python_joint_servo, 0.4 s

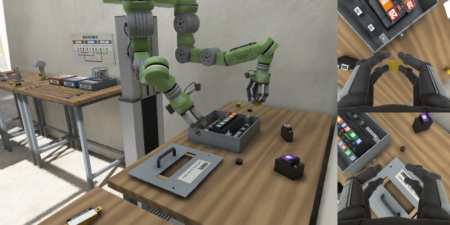R joints 41 -36 95 45 80 -127 53, 454 -336 152, 38 42 -82, 75 -67 0, 51, tips 19 -34 147, 18 34 147, -18 34 147, -18 -34 147. L joints -7 -1 77 31 67 -151 34, 515 126 141, -14 -5 -99, -79 61 8, 14, tips 18 16 146, 18 -15 147, -18 -18 147, -18 18 147. Torso joints 806. Base. Camera 853 -1061 485, -56 76 -32, 81 58 -4
right.servo_j([0.720, -0.628, 1.659, 0.788, 1.397, -2.208, 0.929])
right.gripper.move(0.051)
right.move_thumb(0.019, -0.034, 0.147)
right.move_index(0.018, 0.034, 0.147)
right.move_middle(-0.018, 0.034, 0.147)
right.move_ring(-0.018, -0.034, 0.147)
left.servo_j([-0.126, -0.025, 1.346, 0.542, 1.165, -2.639, 0.593])
left.gripper.move(0.014)
left.move_thumb(0.018, 0.016, 0.146)
left.move_index(0.018, -0.015, 0.147)
left.move_middle(-0.018, -0.018, 0.147)
left.move_ring(-0.018, 0.018, 0.147)
torso.move(0.806)
base.move(0.000, 0.000, 0.000)

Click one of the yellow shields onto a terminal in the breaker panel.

right.servo_j([0.721, -0.623, 1.641, 0.799, 1.397, -2.207, 0.927])
left.servo_j([-0.242, 0.213, 1.205, 0.340, 1.273, -2.727, 0.263])
left.move_middle(-0.018, 0.002, 0.139)
left.move_ring(-0.018, -0.002, 0.139)
torso.move(0.809)
